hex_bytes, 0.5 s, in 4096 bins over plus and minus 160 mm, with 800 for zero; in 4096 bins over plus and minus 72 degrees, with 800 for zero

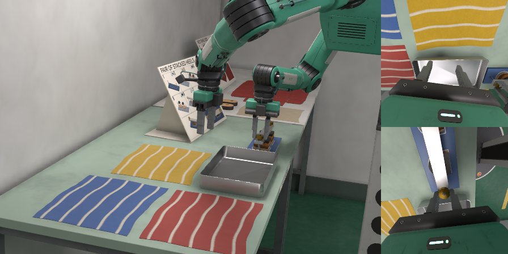R 273 531 1890, 0 100 -1, 95 0 -30, 27. L 75 464 1700, 0 100 0, 46 0 89, 61. Base. Camera 614, 2 26 96, 100 -6 0

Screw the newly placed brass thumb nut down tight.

8037FC80D7F67FA80A9A68018087FD8008008007318007FD7FF
